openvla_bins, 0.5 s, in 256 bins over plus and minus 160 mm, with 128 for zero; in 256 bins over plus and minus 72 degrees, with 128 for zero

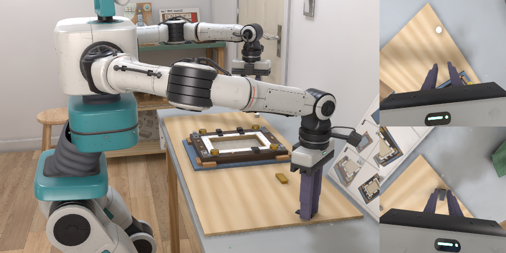R 279 196 1066, 2 94 34, -62 28 -73, 28. L 217 -74 1636, 2 94 33, 95 9 -31, 32. Base. Camera 1350, -3 -94 -33

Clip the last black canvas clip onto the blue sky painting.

128 128 128 128 128 128 56 159 112 206 129 165 141 64 128 128 128
